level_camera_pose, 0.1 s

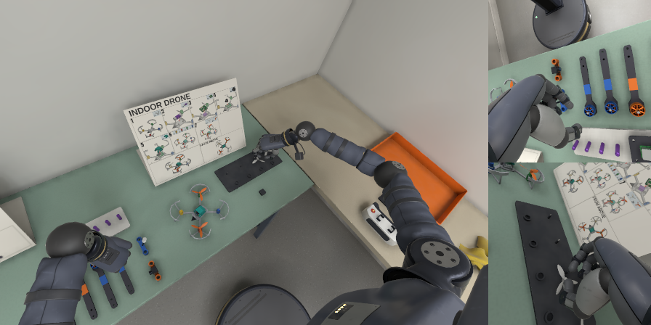R 207 804 566, -9 100 1, -99 -9 7, 4, tips 17 33 106, 18 61 108, 6 43 74, -10 40 66, -22 39 59. L -260 723 146, -44 82 37, -78 -55 31, 16, tips 15 -25 124, 15 -69 126, 7 -43 74, -10 -40 66, -21 -39 59. Base. Camera 845, 14 83 55, 99 -16 0
R552701391491600501401491507004t500500500i500500500m500500500r500500500l500500500 L435681287456582537422445531016t500500500i500500500m500500500r500500500l500500500 B500500500

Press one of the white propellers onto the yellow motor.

R552701391491600501401491507005i500500499 L435681287456582537423445531015
